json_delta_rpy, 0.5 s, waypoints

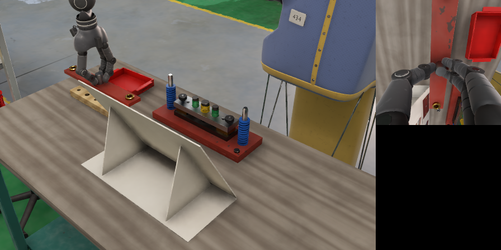R 714 -431 989, -5 0 -100, -100 -4 5, 11, tips 0 -16 176, 15 17 178, -15 17 178. Camera 1372 626 1651, -58 -57 -58, -70 72 -1

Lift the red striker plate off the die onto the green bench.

{"arm": {"position": {"x": 77.1, "y": -60.8, "z": -67.5}, "rotation": {"roll": -0.4, "pitch": -0.5, "yaw": 0.0}, "grip": 0.00, "thumb": {"thumb_x": 0.0, "thumb_y": 30.8, "thumb_z": -17.3}, "index": {"index_x": 0.0, "index_y": -25.3, "index_z": -11.9}, "middle": {"middle_x": 0.0, "middle_y": -24.4, "middle_z": -11.5}}}
